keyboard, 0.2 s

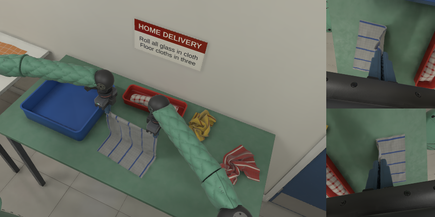R 49 1031 676, 0 100 -1, -47 0 -88, 2. L -186 1030 802, 0 100 0, 47 0 88, 2. Camera 2140, 6 78 63, 100 -8 0

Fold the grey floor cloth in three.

R> d8 f18 w14 L> d8 f18 w14
